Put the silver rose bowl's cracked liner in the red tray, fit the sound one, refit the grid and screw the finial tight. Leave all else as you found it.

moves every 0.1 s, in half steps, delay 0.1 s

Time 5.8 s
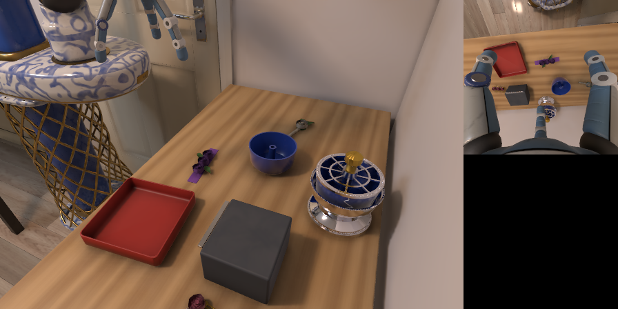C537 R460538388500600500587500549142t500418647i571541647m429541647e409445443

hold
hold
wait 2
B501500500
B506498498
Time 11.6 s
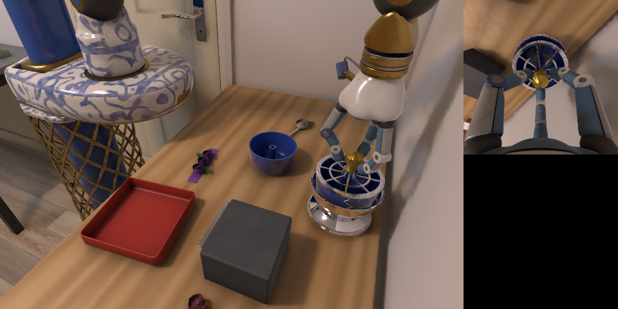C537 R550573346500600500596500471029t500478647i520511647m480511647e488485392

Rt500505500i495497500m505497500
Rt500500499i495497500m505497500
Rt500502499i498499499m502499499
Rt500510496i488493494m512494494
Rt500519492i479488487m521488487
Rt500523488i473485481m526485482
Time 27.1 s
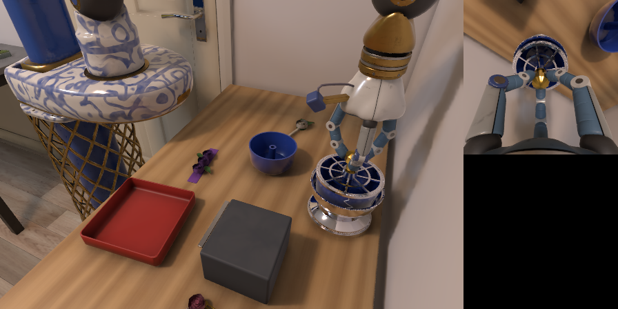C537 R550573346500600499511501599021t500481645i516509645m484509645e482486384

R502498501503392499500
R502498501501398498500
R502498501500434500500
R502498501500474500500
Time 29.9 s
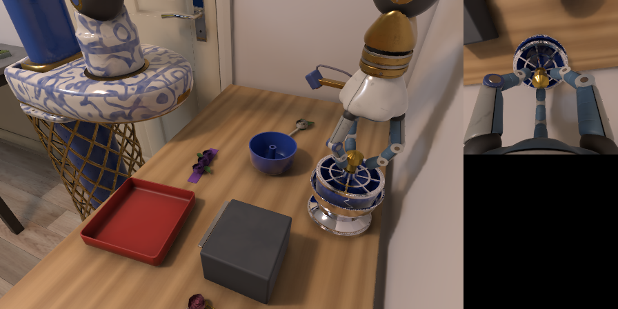C537 R550573347500600500597500526036t500473647i523513646m478513647e486484389

R500500500500608500500
R500500500499608502500
R498500499499610502500
R498500499500610500500
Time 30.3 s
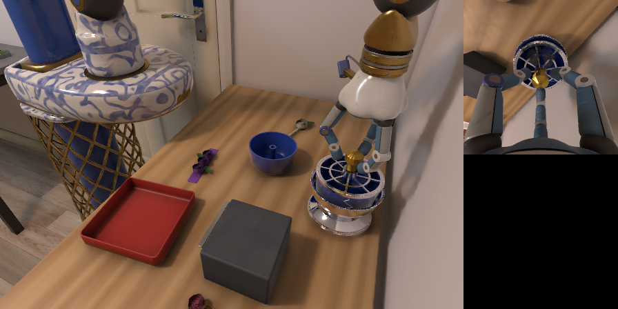C537 R550573347500600500586500450036t500473647i523513646m478513647e488485393

R500500500500610500500
R500498500500608500500
R500500500499608502500
R500500500499610502500
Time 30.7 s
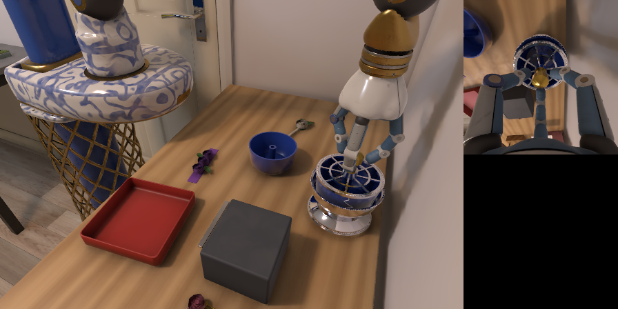C537 R550573347500600500525500403036t500473647i523513646m478513647e491485396

R500500500500602500500
R500498500500564500500
R498500499500526500500
hold
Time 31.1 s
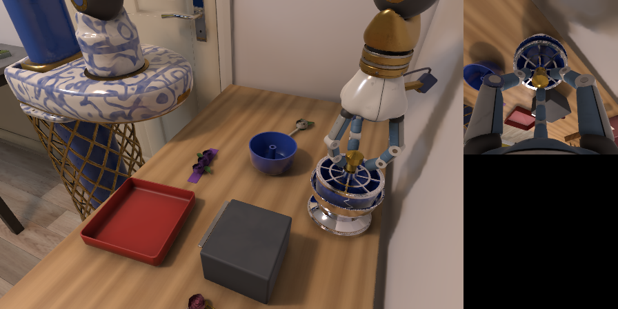C537 R550573347500600500476500403036t500473647i523513646m478513647e492486398

hold
Rt500503500i498499500m502499500
Rt500508500i493496500m507496500
Rt500512500i490494500m510494500
R500500500500492500500t500503499i496498499m504498499
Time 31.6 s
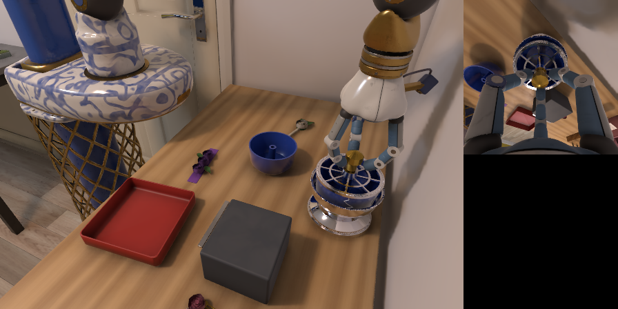C537 R550573347500600500476500403025t500479647i518510647m482510647e492486398

R500500500500456500500t500508496i490494494m511494494
R500502500500416500500t500516491i481488487m520488486
R500500500500394500500t500520489i477486484m525486483
R500498500501390498500
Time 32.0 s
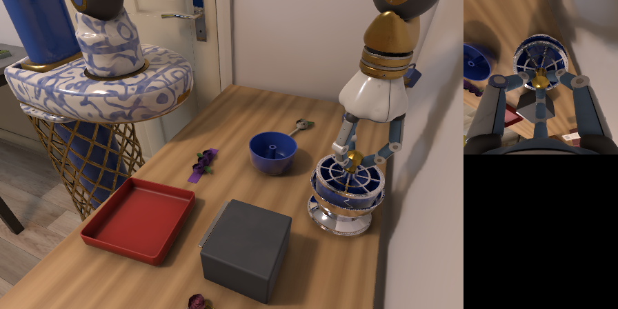C537 R550573347500600500536500407022t500481646i516510645m484509645e491485396

R500498500501390498500m523487485
R500498500501392498500i479486486
R500498500500392500500
R500498500500392500500
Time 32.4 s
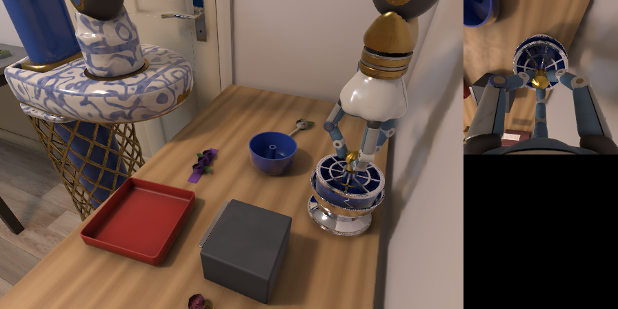C537 R550573347500600500587500451021t500481645i516510645m484509645e488485392

R500498500501390498500
R500498500501390498500
R500498500501390498500
R500498500500390500500
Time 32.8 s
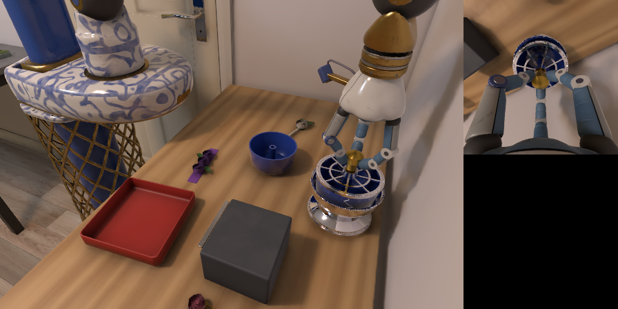C537 R550573347500600500596500527021t500481645i516509645m484509645e485485389

R500498500500392500500
R500498500500392500500
R500498500501390498500
R500498500501390498500
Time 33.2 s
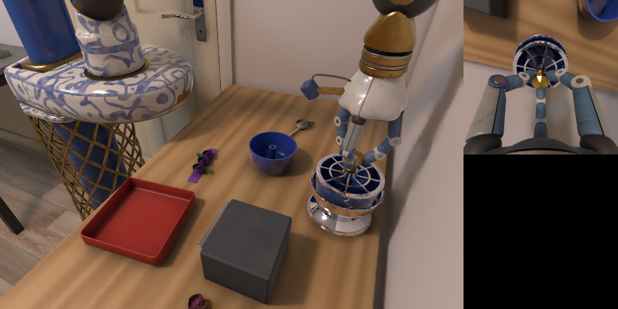C537 R550573347500600500549500587021t500481645i516509645m484510645e483485385

R500498500501390498500
R502498501500390500500
R502498501500392500500
R502498501501398498500
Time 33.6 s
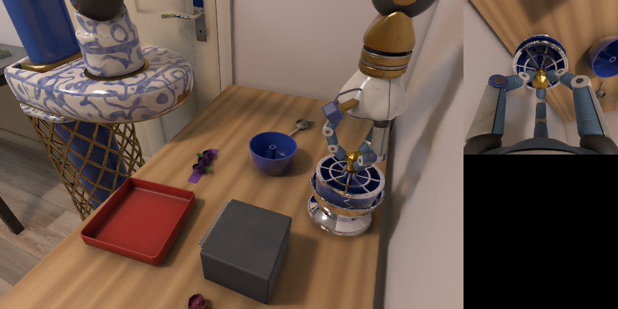C537 R550573346500600500472500596021t500481645i516510645m484510645e481486382

R502498501501434498500m522485485
R502498501500474500500
hold
hold
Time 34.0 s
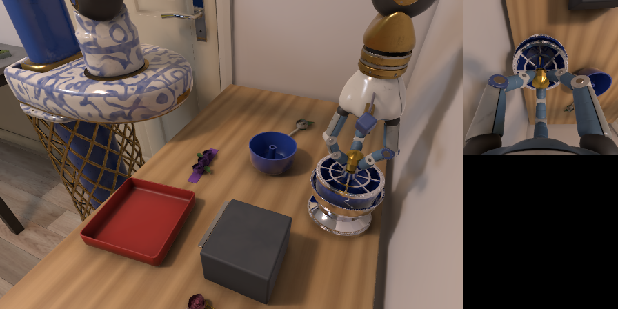C537 R550573346500600500445500583022t500481645i516510645m484510645e480487380

Rt500514494i483489490m517488490
R502496501t500505498i494496497m506496497
Rt500499500i501500500m499500500
Rt500499500i501501500m499501500
Rt500498500i501501500m499501500
Rt500498500i501501500m498501500
Rt500497499i501501499
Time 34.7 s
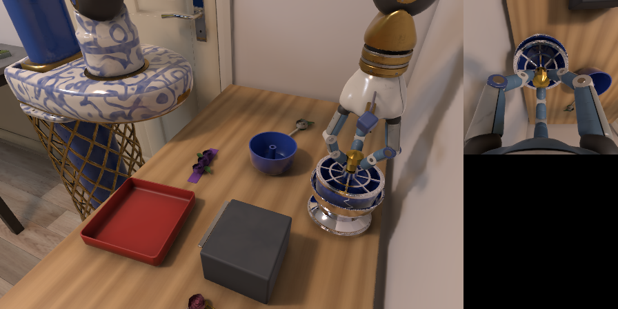C537 R550572346500600500445500584028t500478646i520512646m482511646e480487380

Rt500498500m498501500
Rt500499500
hold
R500500500500508500500t500499500i501500501m498501500
R500500500500544500500i502501501m497501500
R500500500500584500500t500498501
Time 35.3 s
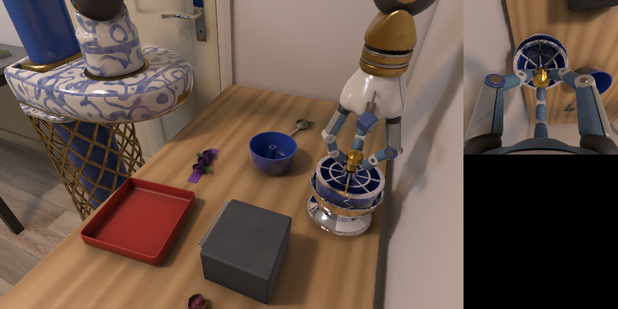C537 R550573346500600500456500590032t500476646i521512646m479513646e480487381

R500498500500606500500t500498501i502501501m498501501
R500498500500608500500
R498500499501608503500
R498500499501610503500
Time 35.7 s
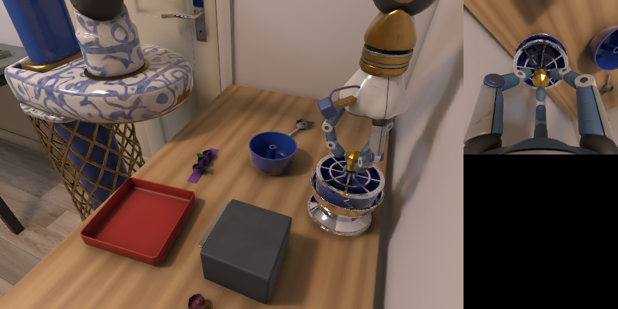C537 R550572346500600500522500598036t500474647i522513647m477513647e483485384

R500500500499610502500
R499498502500608500500
R498500499500610500500
R498500499499610502500
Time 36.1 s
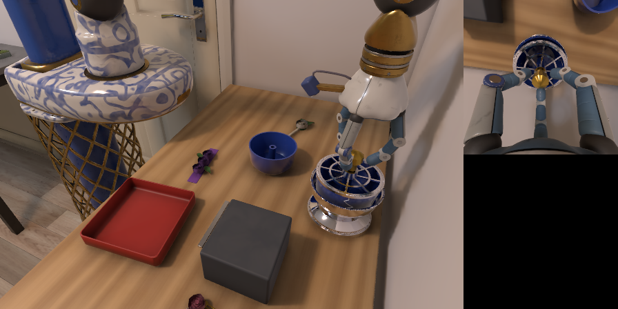C537 R550572347500600500585500553036t500474647i522513647m477514647e485485388

R500500500499610502500
R500498500499610502500
R500498500500608500500
R500500500500608500500
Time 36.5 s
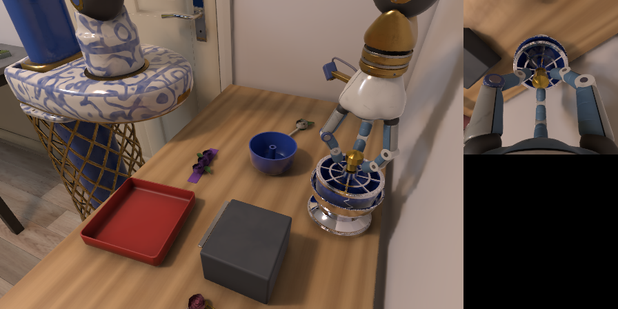C537 R550572347500600500597500477036t500474647i522513647m477514647e487485391

R500500500499608502500
R500500500499610502500
R499498497498610499500
R498498499498608499500
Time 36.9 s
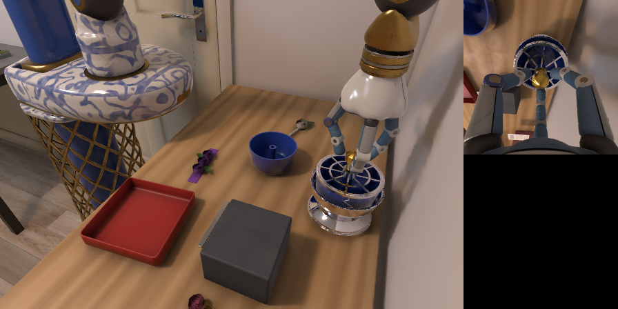C537 R550573347500600500552500414036t500474647i522513647m477514647e490485395

R498500499499608502500
R500500500499602502500
R500500500500564500500
R500500500500524500500
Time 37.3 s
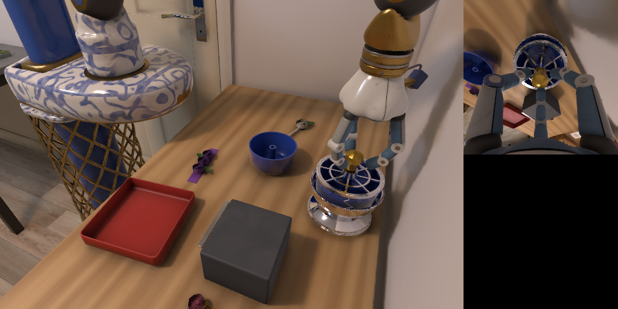C537 R550572346500600500481500402036t500474647i522513647m477514647e492486398

R500500500500504500500
hold
Rt500503500i497498500m503498500
Rt500508500i493495500m508495500
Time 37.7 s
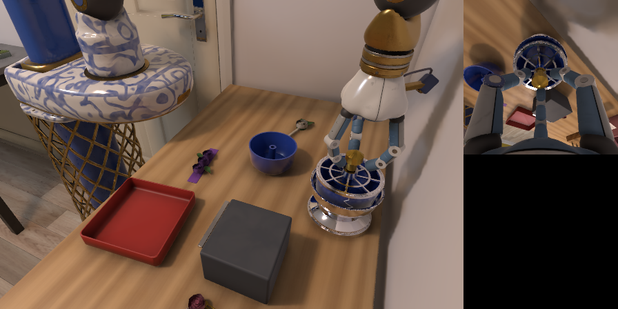C537 R550573347500600500476500403036t500474647i522513647m477514647e492486398

R498502499i494496500m506496500
Rt500506498i492495497m508495497
R500500500500494500500t500512494i484491491m516491491
R500500500500456500500t500518490i478488486m522487485
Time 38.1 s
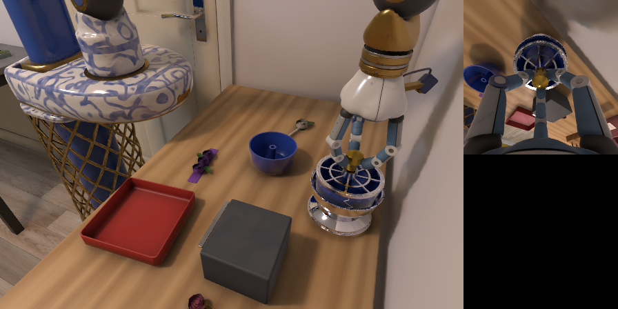C537 R550573347500600500477500403024t500479647i517510647m483510647e492486398

R500500500500416500500t500514493i484491490m517490490
R500498500501396498500t500514493i484490490m518490489
R500498500501392498500t500516492i481488488m520488487
R500498500500390500500t500518491i479487486m523487485
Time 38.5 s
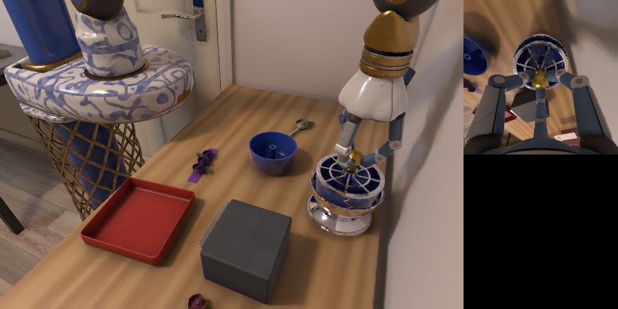C537 R550573347500600500535500406022t500480646i516509645m484510646e490485395

R500498500500390500500t500519490i478486485m523486485
R500498500500390500500
R498498499501392498500
R498498499501390498500
